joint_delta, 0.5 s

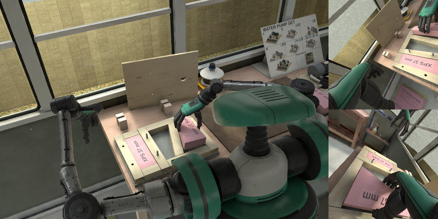R joints 103 37 -88 102 109 -52 -20, 479 37 88, -4 11 -99, 17 98 11, 72, tips 16 2 124, 21 89 125, 4 89 125, -12 89 121, -27 86 109. L joints 99 89 -58 97 104 -86 -15, 463 440 223, -3 1 -100, -89 45 4, 80, tips 15 1 125, 21 -94 125, 4 -94 126, -13 -95 121, -28 -95 107. Torso joints 190. Base. Camera -435 434 950, 76 -24 -60, -34 -94 -6

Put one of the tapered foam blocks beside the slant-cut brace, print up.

R507482489480487478503485t498520500i500489500m500494499r501496500 L500499500499500500500501t500501500m500500500l500499500 B500500500
